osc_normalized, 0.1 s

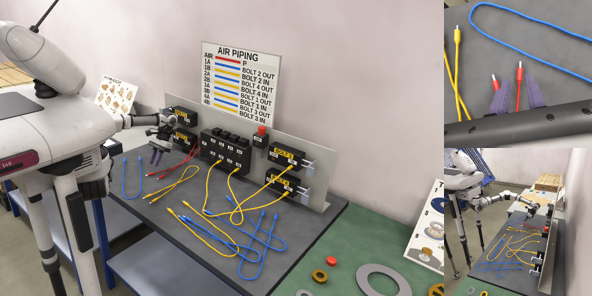R 685 262 914, -50 -1 -87, -3 100 0, 26. Base. Camera -150 -853 1705, 69 57 -46, 65 -76 4

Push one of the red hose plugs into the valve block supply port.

[-0.020, 0.001, -0.075, 0.002, -0.037, 0.007, 0.48, 0.000, 0.000, 0.000]
